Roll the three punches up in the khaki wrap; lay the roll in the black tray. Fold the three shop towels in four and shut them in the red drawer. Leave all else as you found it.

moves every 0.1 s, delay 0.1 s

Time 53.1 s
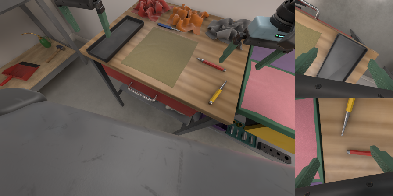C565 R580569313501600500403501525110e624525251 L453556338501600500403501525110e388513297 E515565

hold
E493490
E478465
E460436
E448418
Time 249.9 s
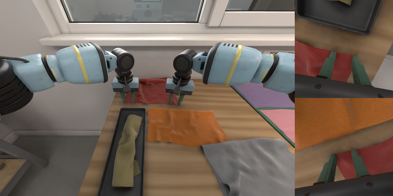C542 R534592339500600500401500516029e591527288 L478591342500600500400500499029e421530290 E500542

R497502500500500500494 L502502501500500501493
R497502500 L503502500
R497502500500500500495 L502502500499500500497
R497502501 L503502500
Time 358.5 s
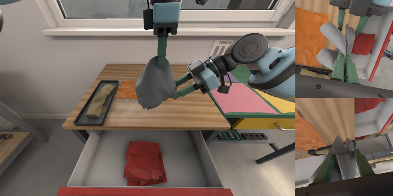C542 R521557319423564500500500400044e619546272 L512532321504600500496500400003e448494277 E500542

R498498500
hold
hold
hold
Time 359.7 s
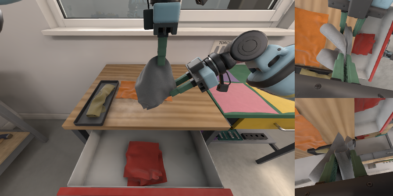C542 R521557320423564500500500400028e619546273 L512532321504600500496500400003e448494277 E500542

R500500500500500500490
R500500500500500500490
R500500500500500500504
hold
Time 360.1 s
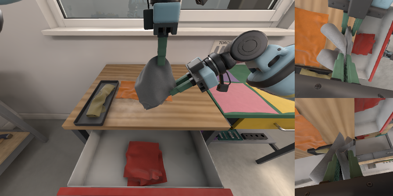C542 R521557320423564500500500400023e619546273 L512532321504600500496500400003e448494277 E500542

R500500501500500500490
R500500501500500500490
R500500500500500500490
hold
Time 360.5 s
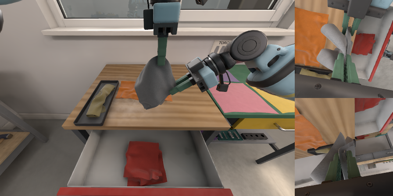C542 R521557320423564500500500400013e619546273 L512532321504600500496500400003e448494277 E500542

R500500500500500500495
R500500501
hold
hold
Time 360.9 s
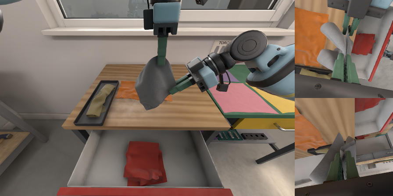C542 R521557320423564500500500400010e618546273 L512532321504600500496500400003e448494277 E500542

R500500500500500500495
R500500500500500500495
hold
hold
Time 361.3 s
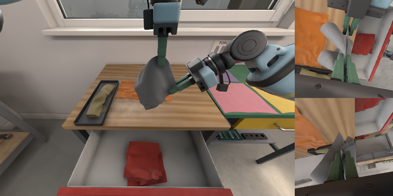C542 R521557320423564500500500400008e618546273 L512532321504600500496500400003e448494277 E500542

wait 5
R503497500500500498500 L499500500500499498500
R507494500500501495500e500488500 L498500500500499495500
R509492500500500493500e500485500 L497500500500500493500
R510491500500500492500 L497500500500500492500
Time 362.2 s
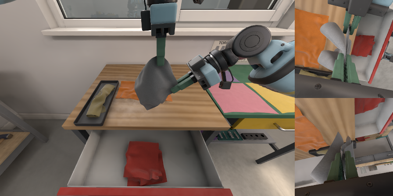C542 R523555320428569500500500400008e619542273 L511532321510600500496500400003e444494278 E500542

R511491500500500491500 L498501500500500492500e480508506
R511489500500500491500 L498500500500500491500
R511488500500500490500 L497500500500500491500
R509488499500500490500 L496500500500500490500
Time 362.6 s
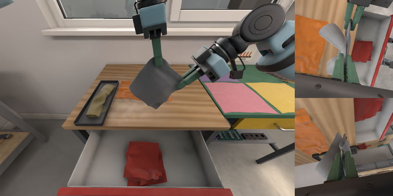C542 R528549320439579500500500400008e617536274 L510532321524597500496501400003e434497280 E500542

R507488499500500491500 L496500500500500490500
R505487500500500491500 L496500501500500491500
R502486500500500491500 L497500500500500491500
R501486500500500492500 L496500500499500491500
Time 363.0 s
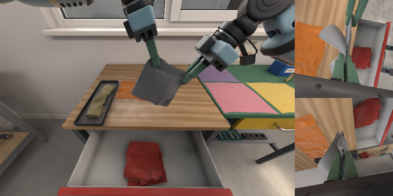C542 R530544320449586500499500400008e613529276 L508532321536593500496502400003e425500281 E500542

R500485500500500492500 L496500500499500491500
R500484500500500492500e487481504 L496501500500500491500
R499482500500500492500e486478503 L496501500500500491500
R500481500500500492500 L495501500500500490500
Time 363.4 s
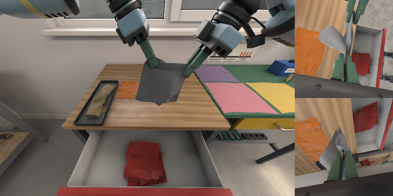C542 R530536320461592500500500400008e607521278 L507532321551586500496502400003e417505281 E500542

R500481500500500493500 L496501500500500490500
R500482500500500493500 L496501500500500491500
R501482501500500493500 L497501500500500492500
R501482501500500493500 L497501500500500492500
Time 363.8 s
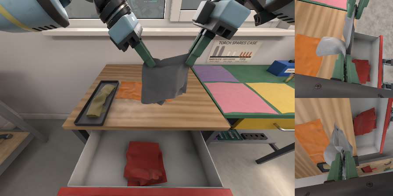C542 R530529320469595500500500400008e600514279 L506532320562579500497502400003e409510281 E500542

R500482500500500494500 L498502501500500492500
R499481500500500494500 L498501501500500493500
R497480500500501494500 L499501501500500493500
R495479500501501494500 L499501501500500493500
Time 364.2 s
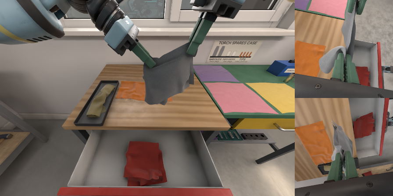C542 R528521320479598500499500400008e593507280 L506531321573569500497503400003e404515281 E500542

R495480500501500494500 L499502500499500493500
R495481500500500495500 L499502500499500494500
R495485500500500496500e484486497 L499501501500500496500
R497489500e490489497 L499503501500500498510
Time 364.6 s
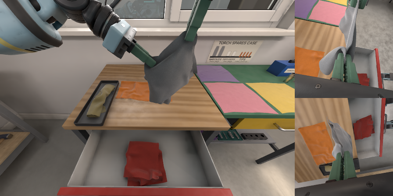C542 R525515320486599500499500400004e585501280 L506530321579561500497503400003e401519281 E500542

R499493500 L499503500500500500506
R501496500500500500490
L500500500500500501497
hold
